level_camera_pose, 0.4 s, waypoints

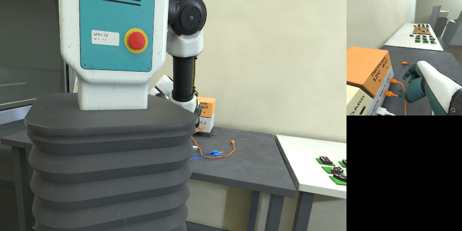R 115 261 1167, 21 80 56, 94 0 -35, 16, tips 15 25 124, 15 69 125, 7 43 74, -10 40 66, -21 39 59. Base. Camera 395, 1 23 97, 100 -6 0
R529565542521580556594500465016t500500500i500500500m500500500r500500500l500500500 B500500500

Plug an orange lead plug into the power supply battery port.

R528565542521580556594500465017t501499500i499500500l500500499 B531538399
